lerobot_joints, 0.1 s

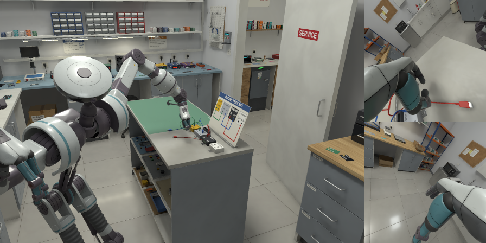R joints 7 82 77 117 97 -112 21, 387 -557 1402, 0 0 -100, 100 0 0, 119, tips 21 -14 152, 30 130 154, 6 130 155. L joints 47 125 -80 92 2 53 49, 261 815 993, 10 11 -99, -66 75 2, 8, tips 24 -38 133, 26 -79 136, 9 -54 93. Torso joints 475. Base. Camera 996 -939 1825, -37 85 -38, 92 40 0
{"right_j1.pos": 7.3, "right_j2.pos": 82.4, "right_j3.pos": 76.5, "right_j4.pos": 116.6, "right_j5.pos": 96.6, "right_j6.pos": -112.4, "right_j7.pos": 21.0, "right_grip.pos": 100, "right_thumb_x.pos": 21.3, "right_thumb_y.pos": -13.6, "right_thumb_z.pos": 151.9, "right_index_x.pos": 29.9, "right_index_y.pos": 129.6, "right_index_z.pos": 153.6, "right_middle_x.pos": 5.7, "right_middle_y.pos": 130.2, "right_middle_z.pos": 154.5, "left_j1.pos": 47.5, "left_j2.pos": 124.8, "left_j3.pos": -80.5, "left_j4.pos": 92.1, "left_j5.pos": 1.8, "left_j6.pos": 53.3, "left_j7.pos": 48.8, "left_grip.pos": 7, "left_thumb_x.pos": 24.1, "left_thumb_y.pos": -37.8, "left_thumb_z.pos": 133.5, "left_index_x.pos": 26.3, "left_index_y.pos": -78.7, "left_index_z.pos": 135.6, "left_middle_x.pos": 8.7, "left_middle_y.pos": -54.1, "left_middle_z.pos": 93.1, "t1.pos": 474.8, "forward.pos": 0.0, "left.pos": 0.0, "turn_left.pos": 0.0}

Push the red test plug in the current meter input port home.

{"right_j1.pos": 7.3, "right_j2.pos": 82.4, "right_j3.pos": 76.5, "right_j4.pos": 116.7, "right_j5.pos": 96.6, "right_j6.pos": -112.4, "right_j7.pos": 21.0, "right_grip.pos": 100, "right_thumb_x.pos": 21.2, "right_thumb_y.pos": -13.5, "right_thumb_z.pos": 151.9, "right_index_x.pos": 30.0, "right_index_y.pos": 129.5, "right_index_z.pos": 153.6, "right_middle_x.pos": 5.7, "right_middle_y.pos": 130.2, "right_middle_z.pos": 154.5, "left_j1.pos": 54.1, "left_j2.pos": 129.2, "left_j3.pos": -83.4, "left_j4.pos": 101.5, "left_j5.pos": 7.7, "left_j6.pos": 36.2, "left_j7.pos": 47.3, "left_grip.pos": 7, "left_thumb_x.pos": 24.1, "left_thumb_y.pos": -38.0, "left_thumb_z.pos": 133.8, "left_index_x.pos": 25.8, "left_index_y.pos": -78.5, "left_index_z.pos": 135.6, "left_middle_x.pos": 8.7, "left_middle_y.pos": -54.1, "left_middle_z.pos": 93.3, "t1.pos": 474.8, "forward.pos": 0.0, "left.pos": 0.0, "turn_left.pos": 0.0}
